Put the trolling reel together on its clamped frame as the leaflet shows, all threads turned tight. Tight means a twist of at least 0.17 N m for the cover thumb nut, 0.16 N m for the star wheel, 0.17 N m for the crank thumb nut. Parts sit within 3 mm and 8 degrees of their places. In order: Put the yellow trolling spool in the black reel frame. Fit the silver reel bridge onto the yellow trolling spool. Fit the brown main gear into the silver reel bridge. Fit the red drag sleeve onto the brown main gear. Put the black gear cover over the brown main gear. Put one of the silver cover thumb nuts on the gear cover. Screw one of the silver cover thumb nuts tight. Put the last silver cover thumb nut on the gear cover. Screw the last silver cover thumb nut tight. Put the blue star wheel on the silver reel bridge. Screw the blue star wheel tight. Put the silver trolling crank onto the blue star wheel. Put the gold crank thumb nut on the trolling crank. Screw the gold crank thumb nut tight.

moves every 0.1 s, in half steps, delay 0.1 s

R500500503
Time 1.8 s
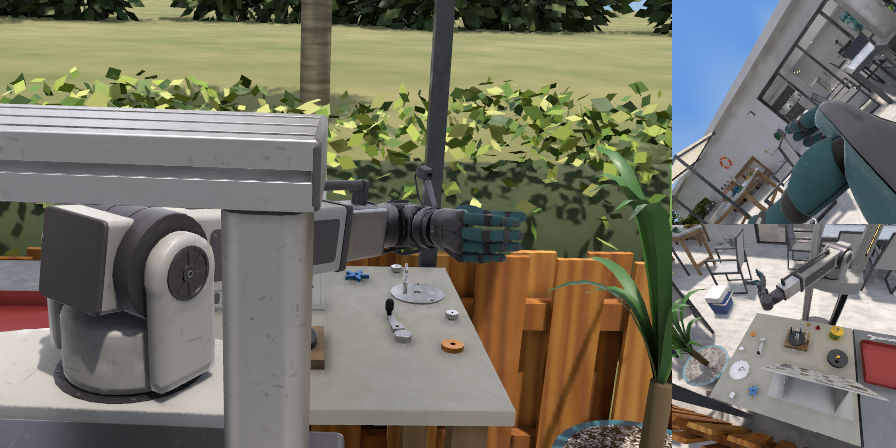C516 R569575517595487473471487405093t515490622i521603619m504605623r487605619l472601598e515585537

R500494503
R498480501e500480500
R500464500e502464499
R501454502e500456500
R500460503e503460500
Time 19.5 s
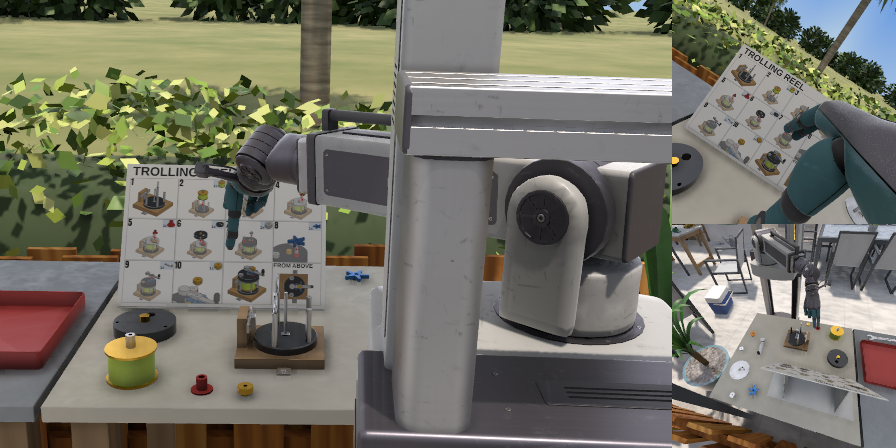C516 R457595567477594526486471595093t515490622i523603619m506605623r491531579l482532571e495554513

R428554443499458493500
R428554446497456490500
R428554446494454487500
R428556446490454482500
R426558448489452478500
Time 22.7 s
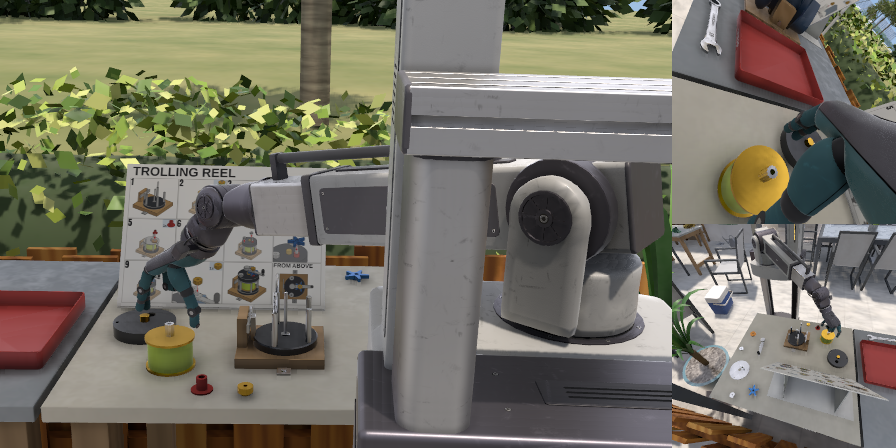C516 R434628549500600500414500552093t515490622i523603619m506605623r491531579l482532571e479573522

R503550503
R501544502501500502500
R503526500
hold
hold
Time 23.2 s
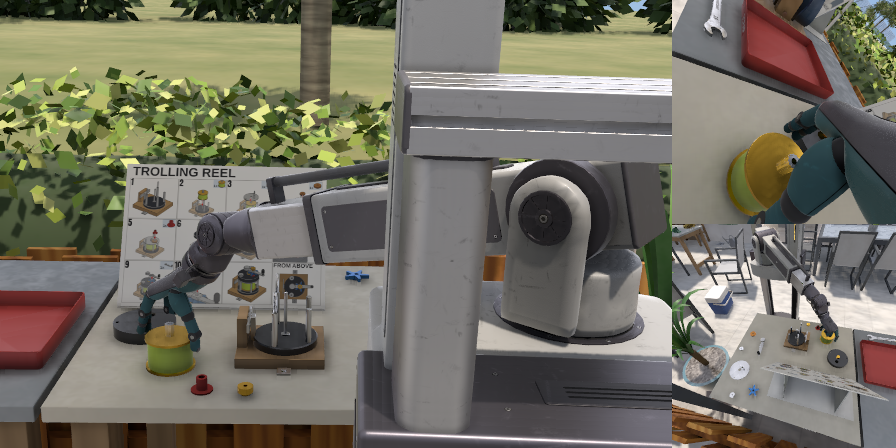C516 R434639549500600500414499552093t515490622i523603619m506605623r491531579l482532571e479582522

Rt500502500i500499501m500498500
Rt500505500i500496501m500495500
Rt500505500m500495500
Rt500505500m500495500
Rt500505500m500495500
Rt500505500i500497501m500495500
Rt500505500i500494502m500495500
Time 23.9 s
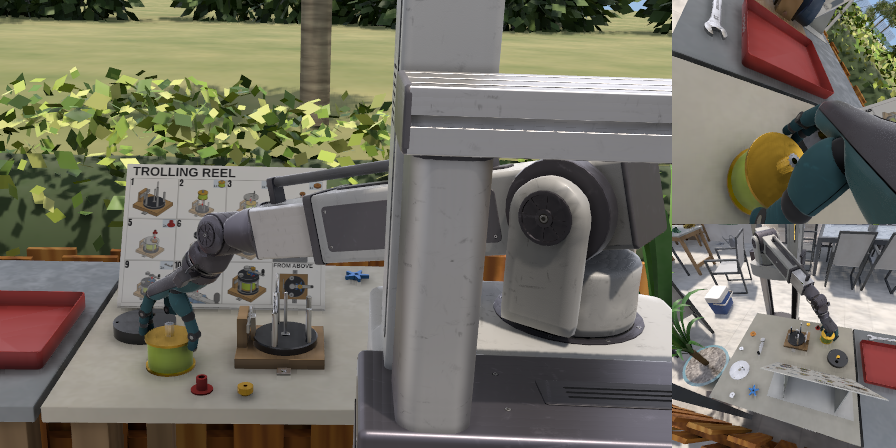C516 R435639549500600500414500552086t515497622i523599620m506598623r491531579l482532571e479582522

Rt500505500i500491502m500495500
Rt500499500i500490502m500495500
Rt500503500i500503499m500498500r500500499
Rt500511501i500502500m500497500r500499497l501500498
Rt500518500i500499500m500494500r500499496l502499496
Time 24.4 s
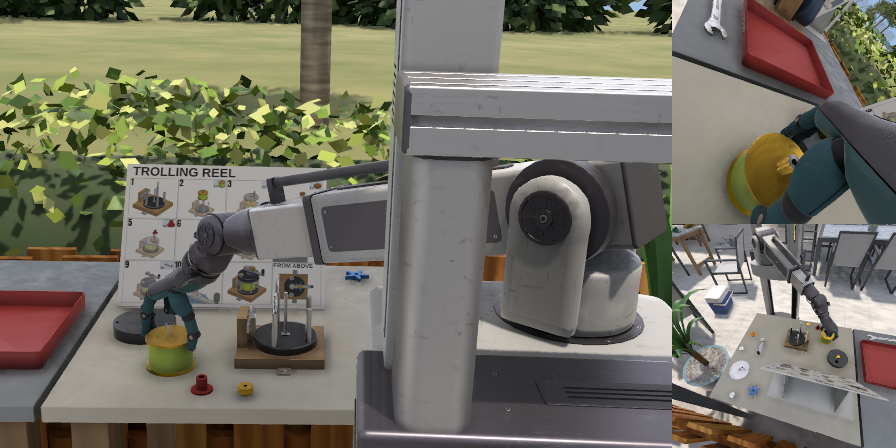C516 R435639549500600500414500552080t515499622i524595622m506593623r491531578l482532571e479582522

Rt500517500i500495501m500493500r500499496
Ri500494502m500490500r500499496l502500496
Rr500499496l502499496
R501490502i499494501r500499496l501499496
R501482502r500499496l501499496
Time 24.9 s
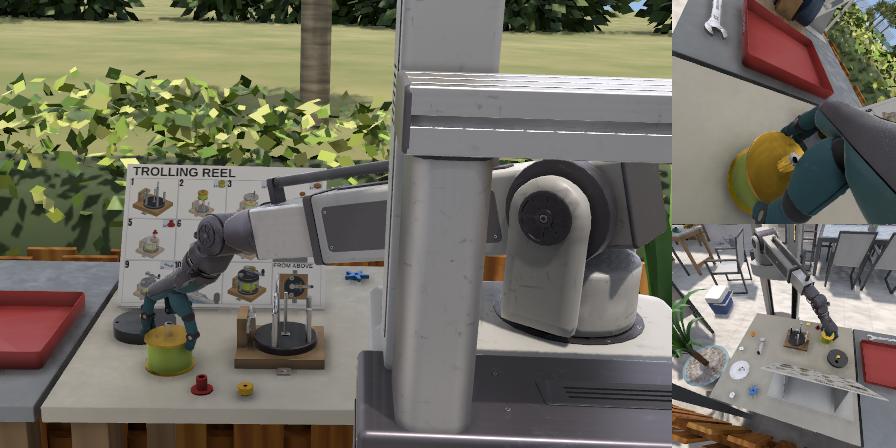C516 R435639549499600500414499552077t515502622i524595622m506594623r492530573l483530564e479582522

R501470502r500499496l501500497
R501462502r500499496l501500497
R501458502r500499496
R501462502r500500496l500501498
R501474504
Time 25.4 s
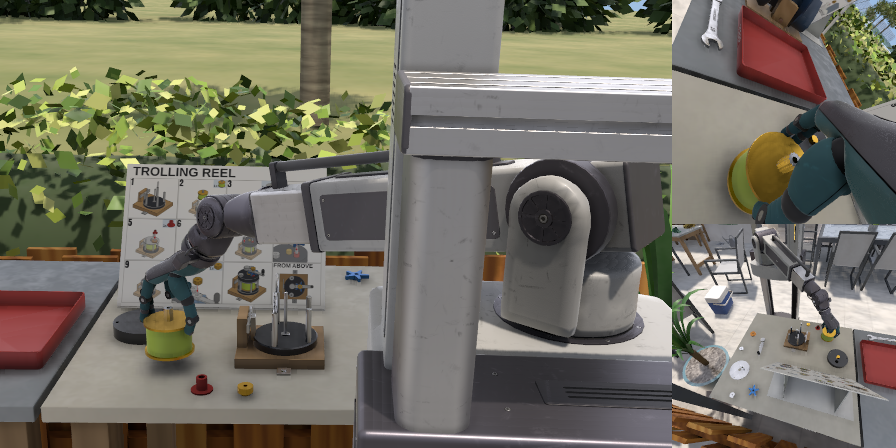C516 R434630549500600500414500552077t515502622i524595622m506594623r492528568l484530559e479576522

R503490503
Rr500500497l500500499
hold
B500501500
B500508500
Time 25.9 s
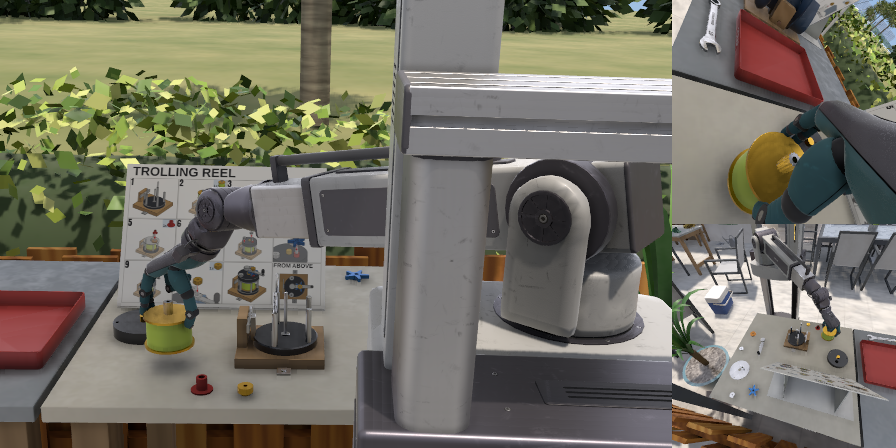C516 R434629549500600500414500552077t515502622i524595622m506594623r492528565l483531556e479574522

B500519500
B500526500
B500524500
B500513500
hold
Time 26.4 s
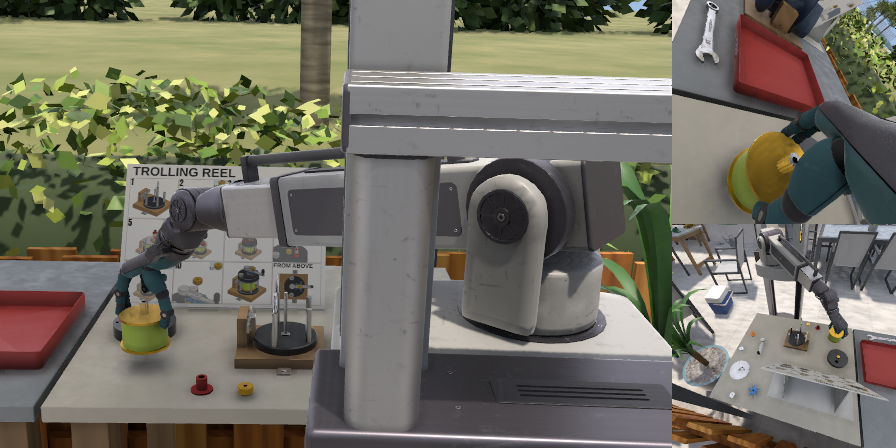C516 R423629550500600500414500552077t516502622i524595622m506594623r492528564l483530556e469574522

hold
hold
hold
hold
hold
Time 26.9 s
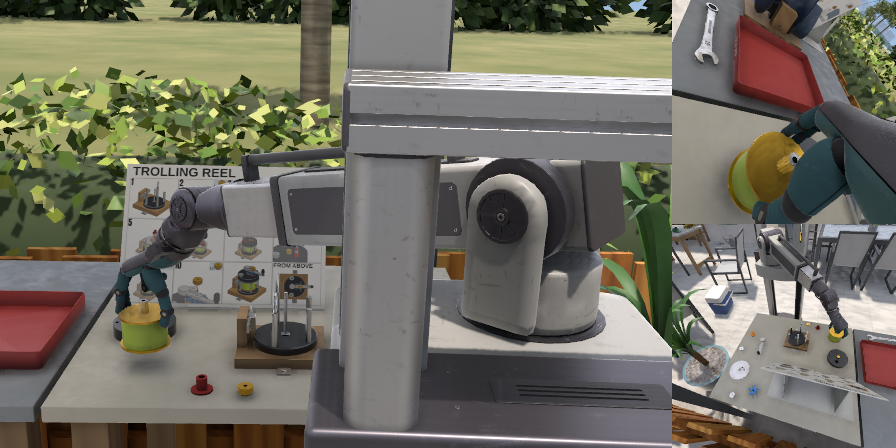C516 R424629550500600500414500552077t515502622i524595622m506594623r492528564l483530556e469574522

hold
R508480503500514500500
R516462507500530500500
R528456508500548500500
R539456511500562500500
R547456515501566502500
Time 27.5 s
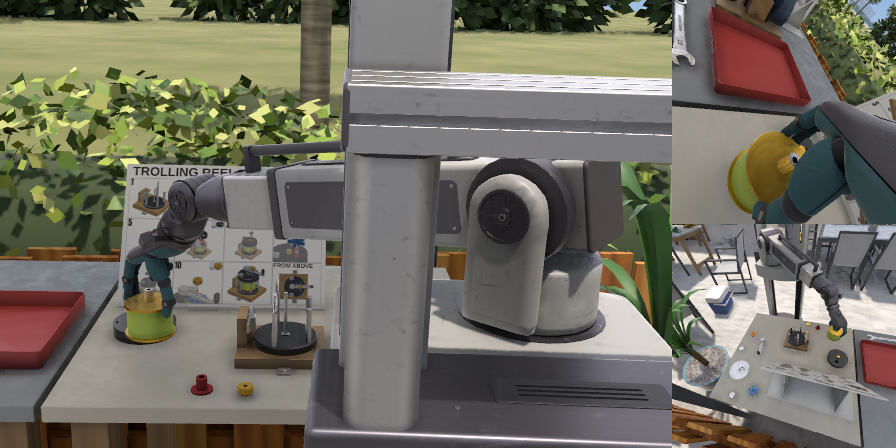C516 R426624550500600500424500564077t515502622i524595622m506594623r492528564l483530556e469569518

R553458515501568502500
R556460516500570500500
R557460517500570497500
R560464517500568497500
R561466519502568499500
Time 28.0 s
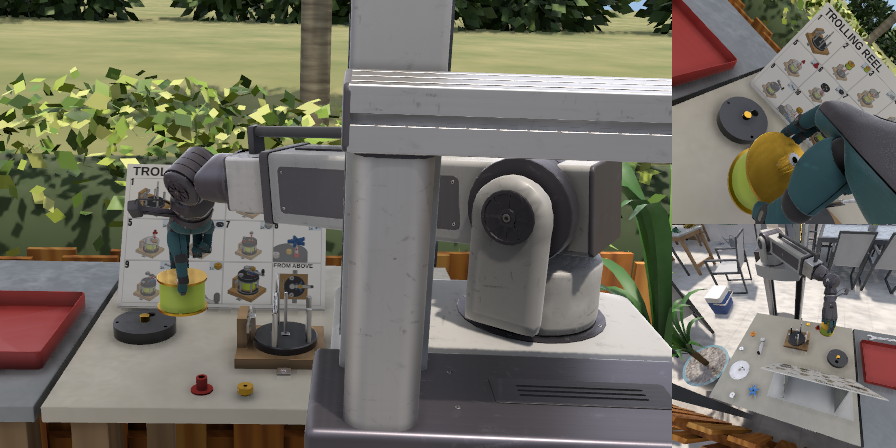C516 R440613554499600500477499597077t515502622i524595622m506594623r492528564l483530556e470560512

R562470520502568499500
R562470520500570497500
R561472519499570498500
R561476519499568498500t498515500m501490500r500501498
R561478519500568497500
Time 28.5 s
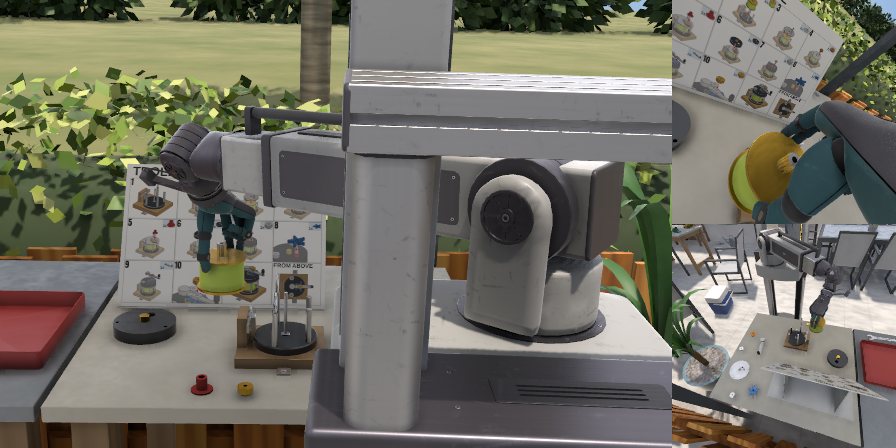C516 R457605559499600501546499589077t515502622i524595622m506594623r492528564l483530556e468554516

R560480517500568497500
R557484517499568498500
R555490518499568498500t501515500i499495501
R551494517499568498500
R544500515499566498500
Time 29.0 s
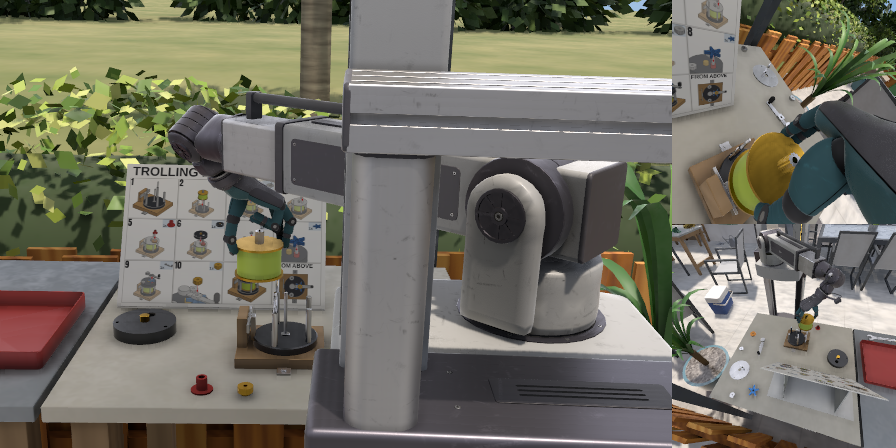C516 R473600563500600502590499543077t514502622i524595622m507594623r492529564l483531556e468550529

R534512513499552498500
R525520508499534498500
R514512504499516498500
R505502503t502515500
hold
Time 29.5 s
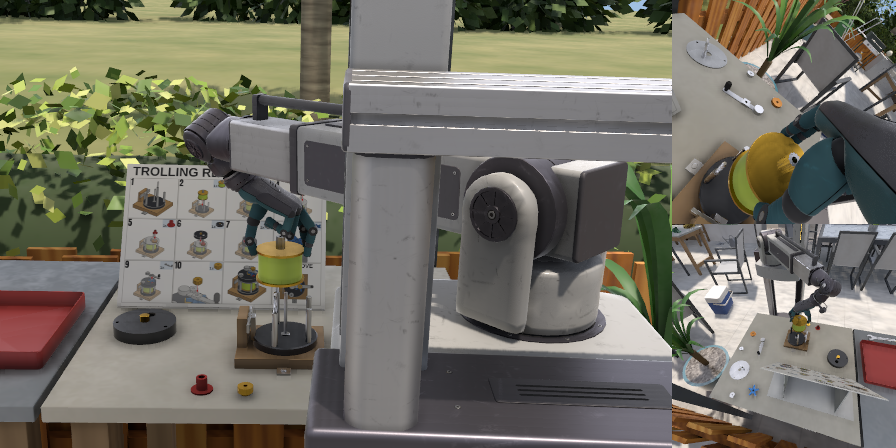C516 R481603565502600502600498504077t514502622i524595622m507594623r492529564l483531556e469553541

hold
R507504502
R513510502497500500500
R514514504
R513514502
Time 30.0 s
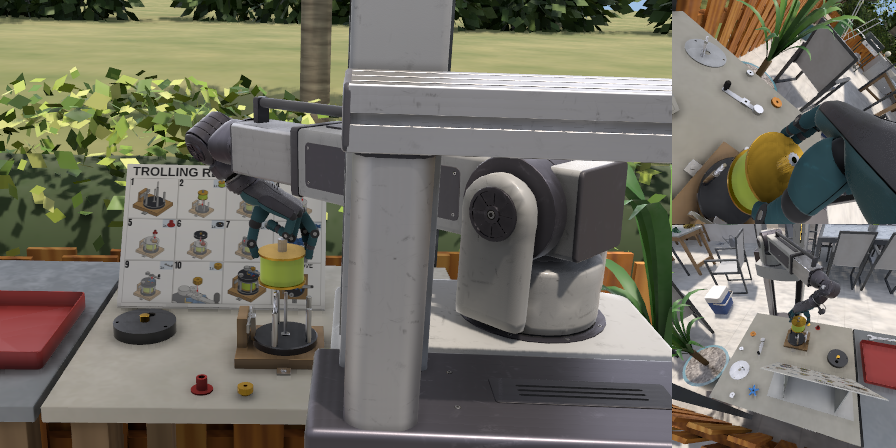C516 R482605565502600501600498504077t516502622i524595622m506594623r492529564l483531556e470555541

R507514502
R504514502
R501508502
hold
Rt499515500
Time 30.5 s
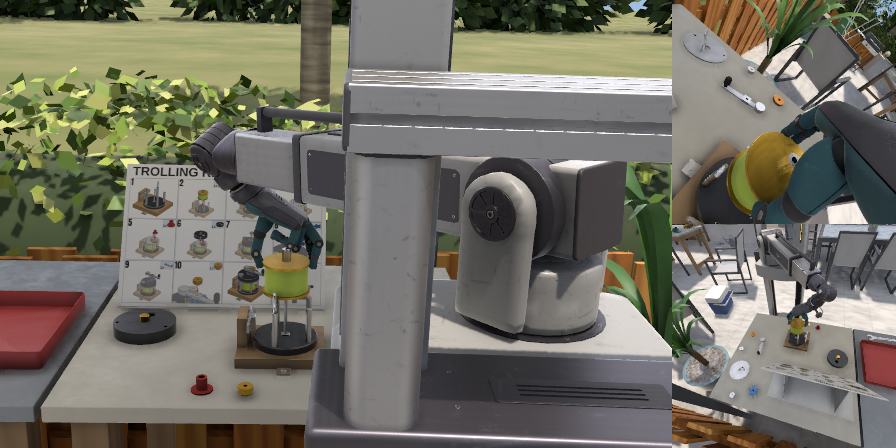C516 R483609566502600500600498504077t516502622i524595622m506594623r492529564l483531556e471558542

hold
R503498500
R503502500
R503504500
R503506500
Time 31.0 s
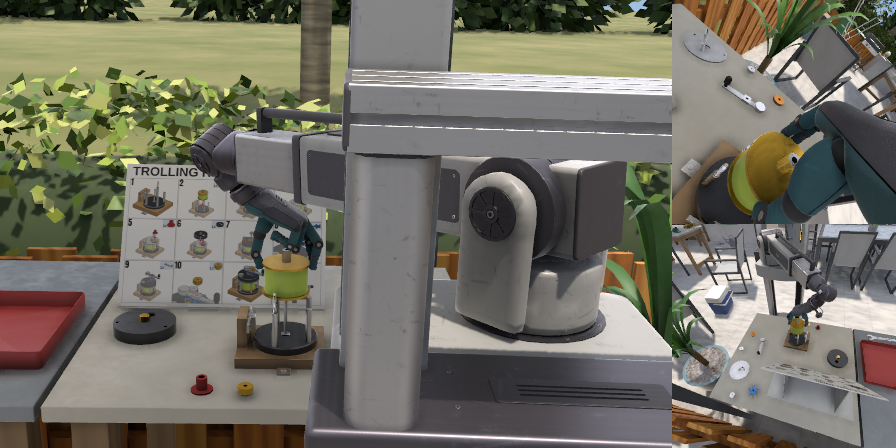C516 R483610565502600500600498504077t515502622i524595622m506594623r492529564l483531556e471559541

R501508502
hold
hold
hold
R503516500
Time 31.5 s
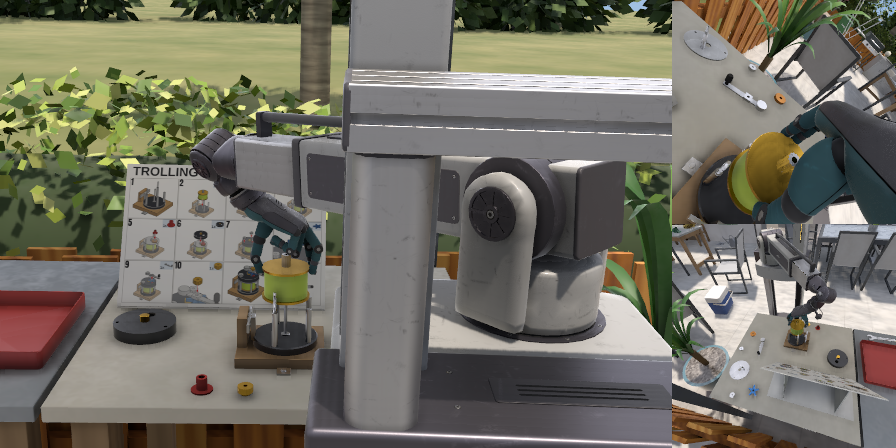C516 R483612565502600500600498504077t515502622i524595622m506594623r492529564l483531556e471560542

R503538500
R503546503
R503546503
R503548500
R503544500
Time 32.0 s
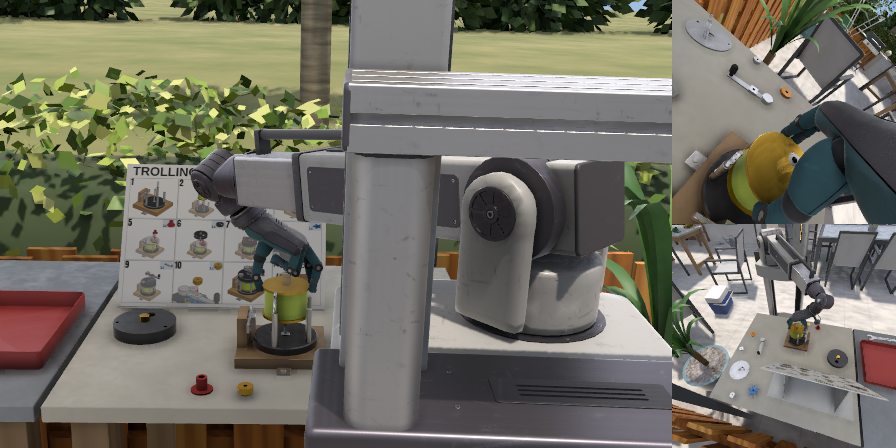C516 R483622565502600500600498504077t515502622i524595622m506594623r492529564l483531556e471568542

R501532502
R503520500
R503508500
R501500502
hold
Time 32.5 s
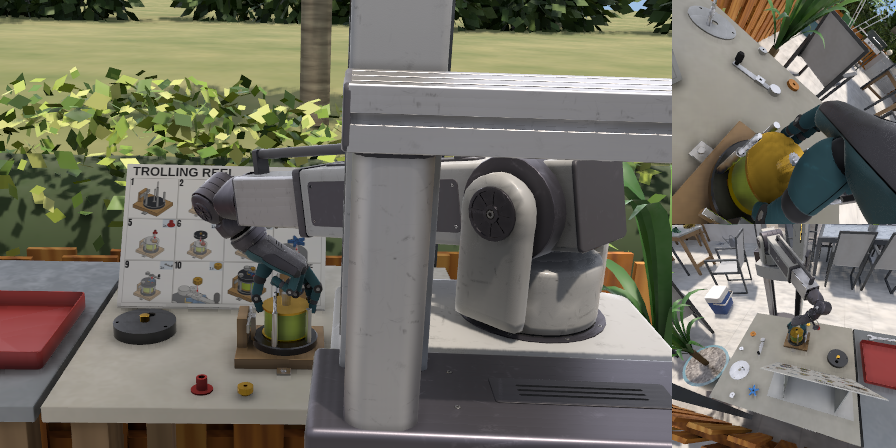C516 R483630565502600500600498504077t516502622i524594622m507593623r492529564l483531556e471575542

hold
R501502502t500508500i500498501m500496500
Rt501500500i499500500m500501500r500499500
Rt500499500i500501500r500500499
Rt500499500r500500499
Rt500499500i500501500m500501500r500501500
Rt500499500
Rt500495500i500504499m500505500l500500501
Rt499493500i500507498m500507500r500499505l500500505
Rt499495500i500505499m500505500r499499507l500499507
Ri500501500r499501509l500501507
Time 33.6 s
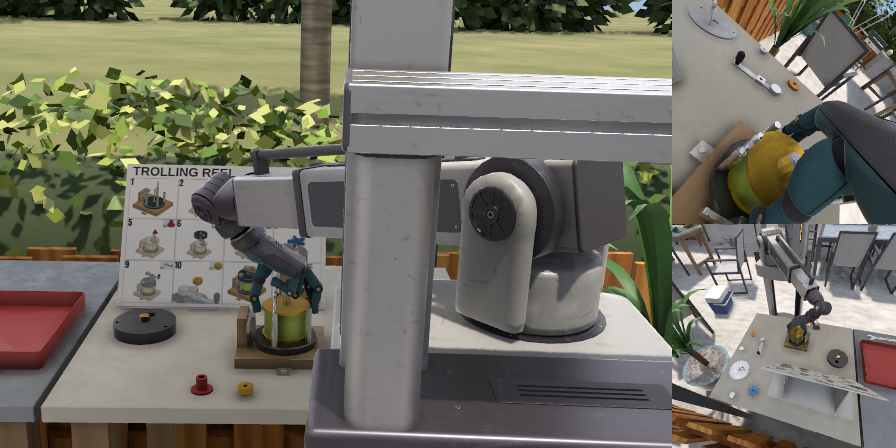C516 R483630565502600500600498504089t515496622i524600620m507599623r492529566l483530558e471576542

R501490502l500501505
R501474502r500502505
R503458500r500502504l500502506
R503444500
R503442503l500501504
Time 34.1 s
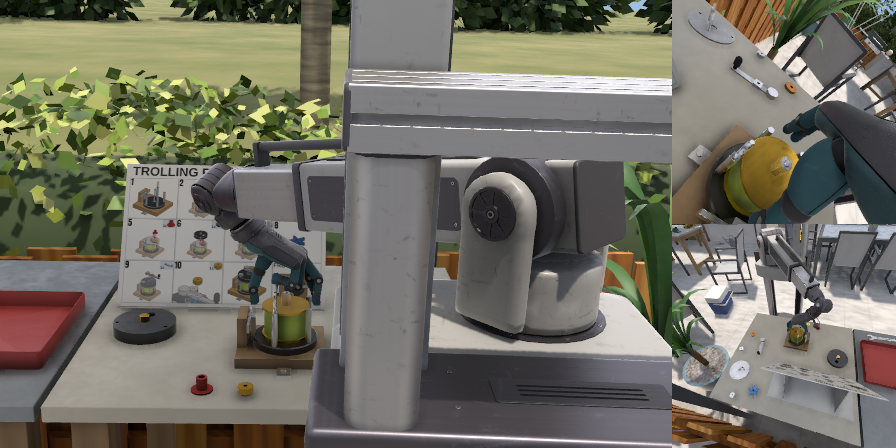C516 R483625565502600500600498504093t515493622i524601620m507601623r492531576l482531566e471571542

R503450503
R501466502
R501486502
hold
hold
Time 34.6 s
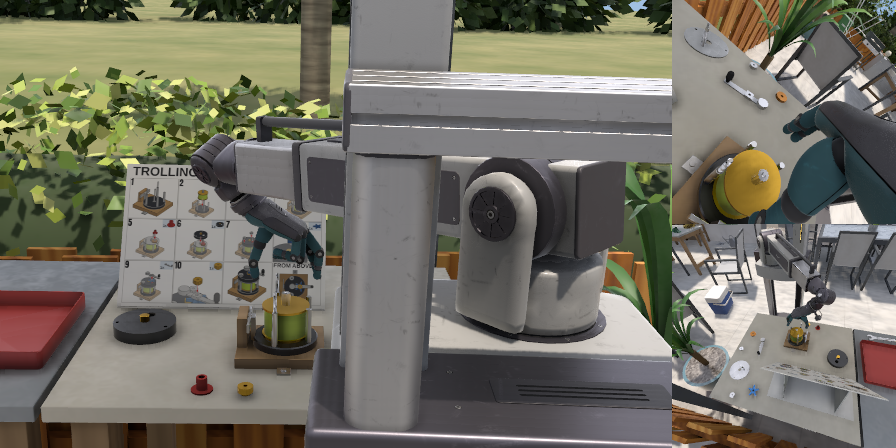C516 R483614565502600500600498504093t515493622i524601620m507601623r492532578l482532570e471562541

hold
R507482508504490505500t500502500i500497501m500498500
R510466518507478508500t500506500i500494502m500494500
R518466530513462510500t500509500i500491503m500491500
R522472541519446510500t500511500i500490502m500490500
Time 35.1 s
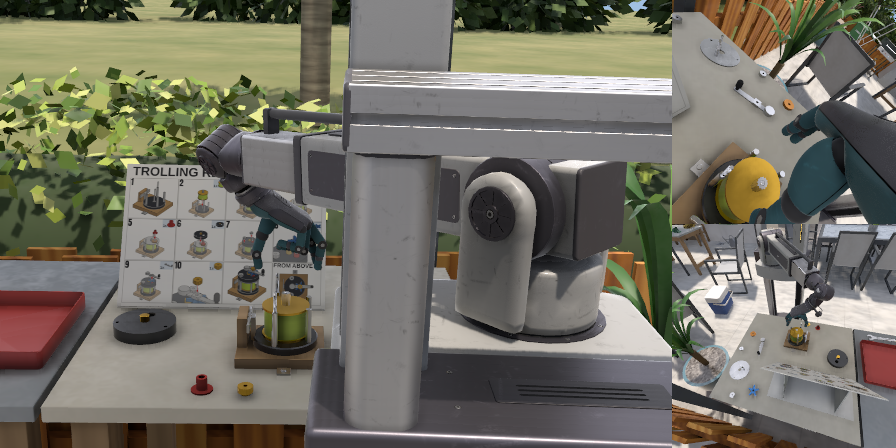C516 R484609568498600504599501516085t515497622i524597621m507597623r492532578l482532570e474558540

R529478549523438509500t500511500i500489502m500489500
R531486555528436505500t500510500i500489501m500489500
R534492558530438498500t500508500i500489500m500489500
R535496559530440492500t500506500i500492500m500489500
R538500562528438489500t500505500i500493500m500489500
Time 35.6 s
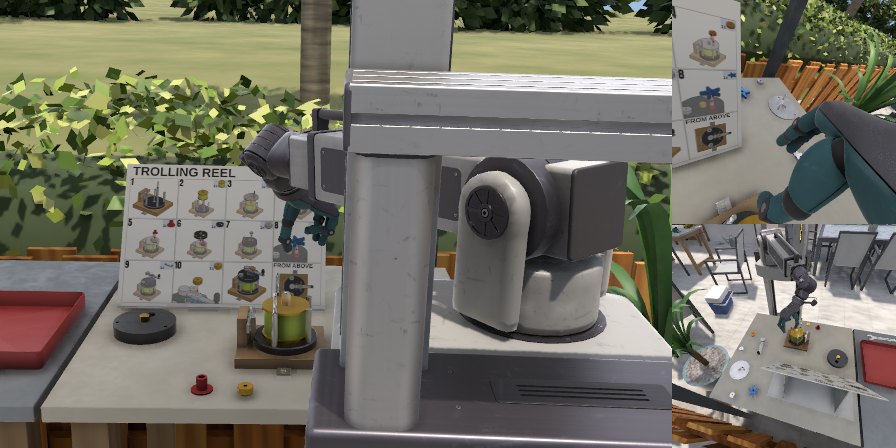C516 R492605583488597522574494567052t515512622i524579623m507580623r492532578l482532570e493557531

R540504565524438485500t500506500i500492500m500494500
R542506567520438480500t500507500m500494500
R544508567515438477500t500508500i500494500
R546512566512438477500t500508500
R548514565512438477500t500502499i500495500m500496499
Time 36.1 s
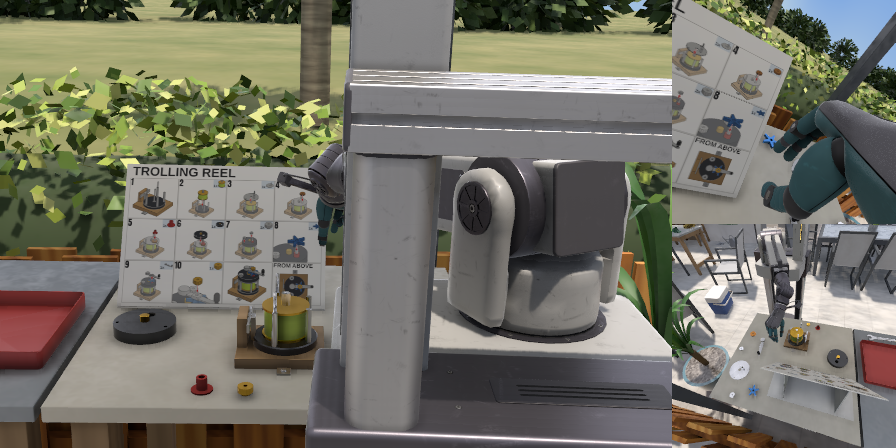C516 R502606601489595530521473594032t515522623i524569623m507569623r492532578l482532570e514563535

R545512556510444478500t501509497i499493499m499493498r500499496l501500498
R544512552509448479500t500502500i500500499m499500500r499500500l500500501
R544514549507450481500i500503500
R544516549504450480500m500504501r500500501
R543516547503448479500
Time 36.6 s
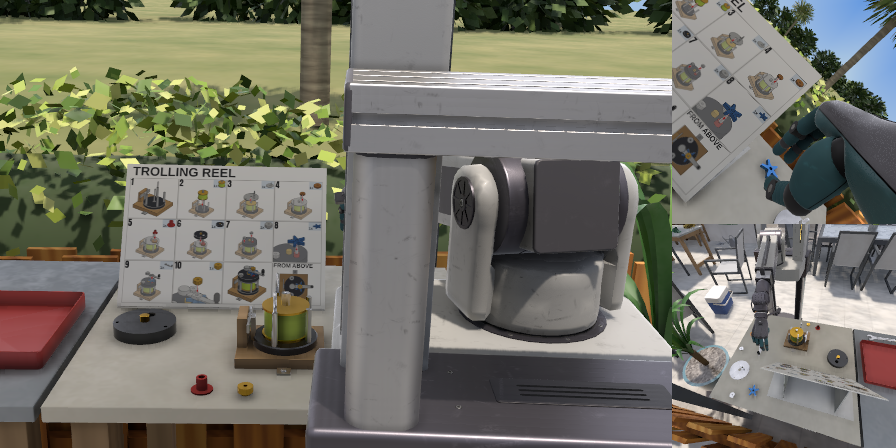C516 R513610613492594532471467590024t516527622i524566623m506567623r491532578l482532570e533567550

R546518547498444476500
R547520549491440474500
R545520546485440473500
R544522542481442472500
R543522537478444469500
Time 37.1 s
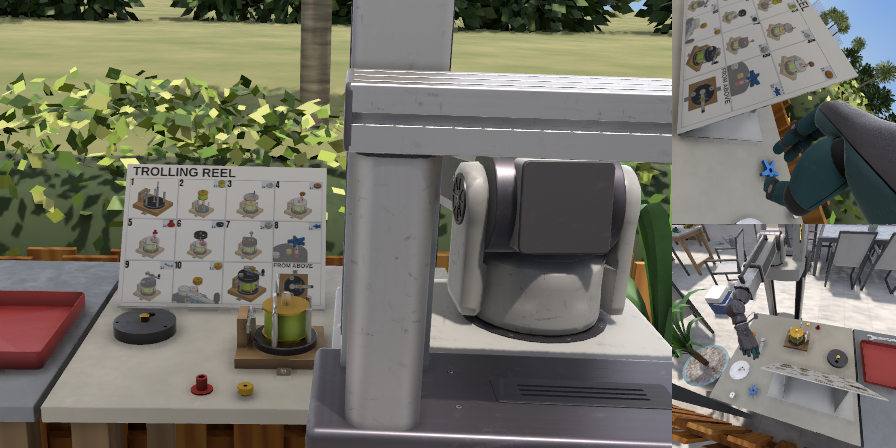C516 R524615625499597524423484562026t515527622i524568623m506568623r491531578l482532570e549567574

R539524533477446467500
R536526530475446468500
R536526527477444467500
R534528524480442467500
R530530519482446470500
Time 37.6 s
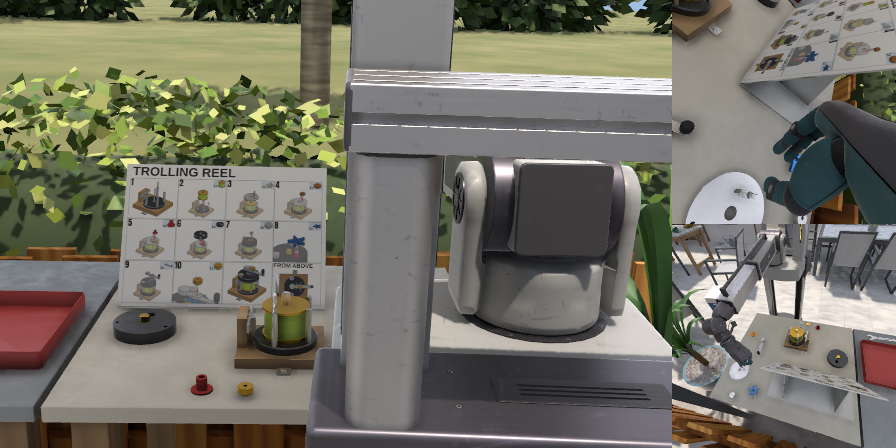C516 R537622634522597509403521508026t515527622i524568623m506568623r491531578l482532570e553565604

R523534515486460478500
R519534510490476485500
R511520504
R504506502497498497500
hold
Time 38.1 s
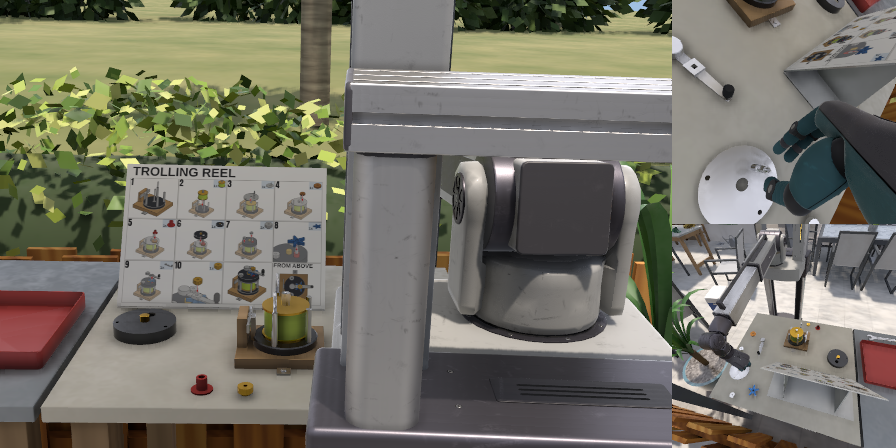C516 R542629636534594507408534480026t515527622i524568623m506568623r491531578l482532570e550570617

hold
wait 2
R502502499
R500502497
hold
hold
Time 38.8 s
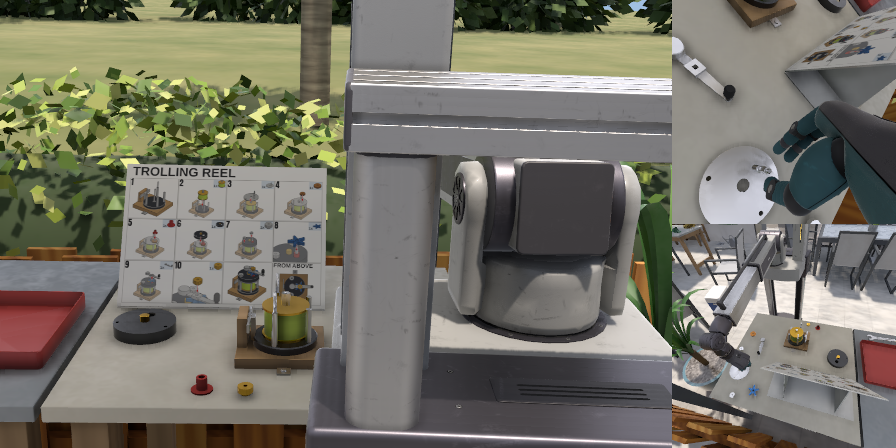C516 R542629636534594507408535480026t515527622i524568623m506568623r491531578l482532570e549570617

R503504500
R510522499501502502500
R516544500
R514558501
R506560500
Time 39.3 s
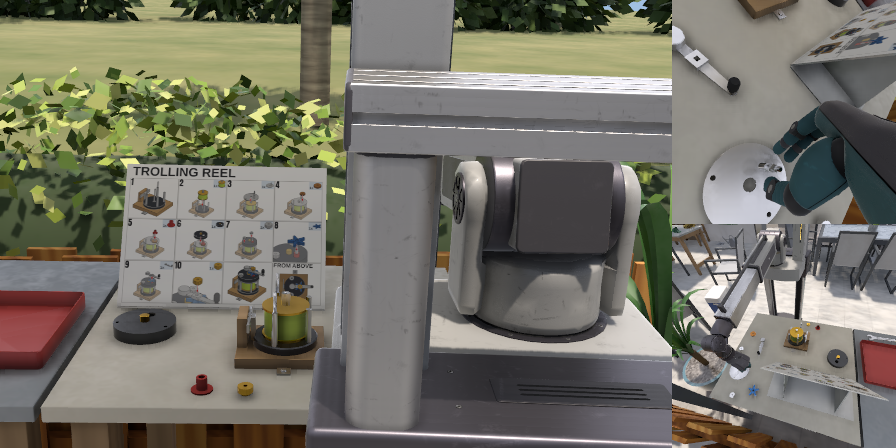C516 R544636636534594507408534481026t515527622i524568623m506568623r491531578l482532570e551574617

R502554499
R500542500
R501524502
hold
Rt500505500i500496500m500497500
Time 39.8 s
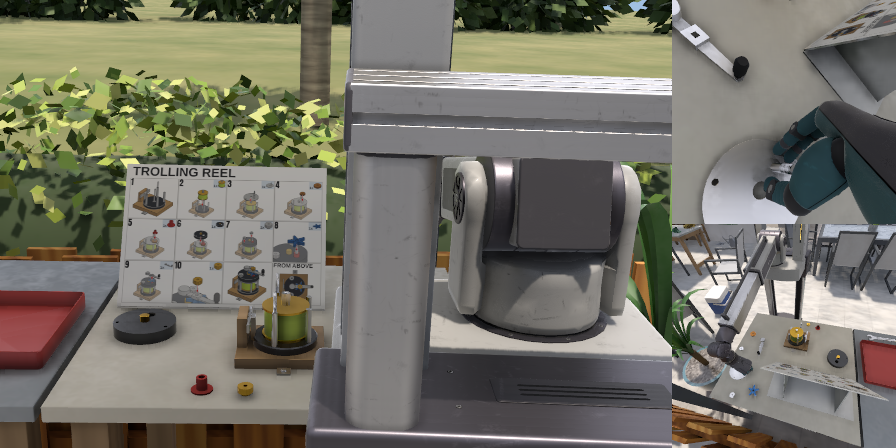C516 R544646636533594507408534481025t515527622i523567623m506567623r491531578l482532570e551585617

Rt500507500i500495500m500495500
Ri500494499
Rt500506499i500495499m501496500
Rm501496500
Rt500504500i500499500m500496501
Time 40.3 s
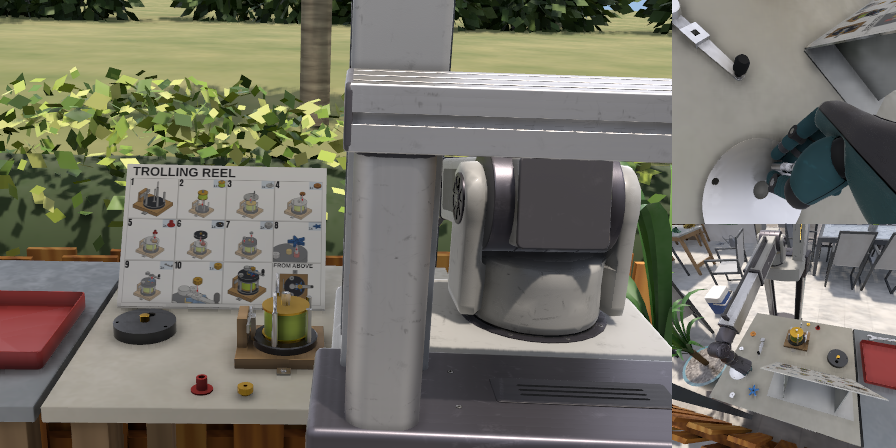C516 R544647636533594507408534481010t515535622i523559622m506561622r491531578l482532570e551585617

Rm500496500
Rt499499500m500495500
Ri500496499m500499500
hold
Ri500496499
Ri500497499
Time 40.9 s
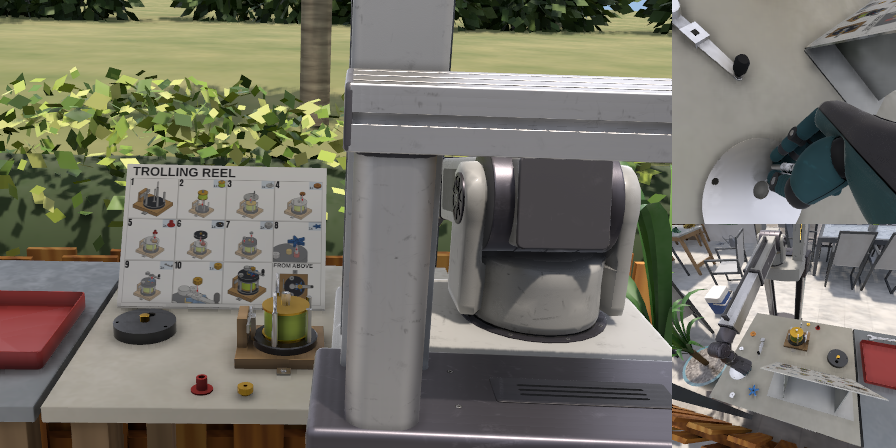C516 R544647636534594507408534481007t515535622i523556621m506557623r491531578l482532570e551585617

Ri500497499
Rt501503499i500501500m500497499
Rt501509498i499499500m500495498r500499497l501500498
Rt502514495i499496499m499492496r500499496l502499496
Rt501512496i499495499m499493497r500499496
Rt501509497r500499496l502499496
R500496500r500499496l501499496
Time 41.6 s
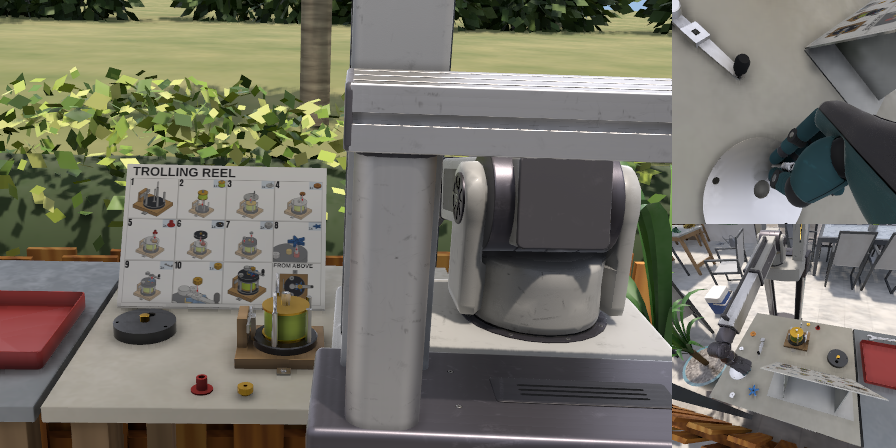C516 R544647636534594507408534481001t515538621i523553621m506555623r492530575l483531566e551585617

R500488500m500495498r500499496l501499496
R500476500t500510497m500494498r500499496l501499496
R502466499t500512496i499496499m500493498r500499496l501500497
R503462500t501513495i499495499m500491497r500499496
R501460502t501514494i499494498m500491496r500499496l500501498
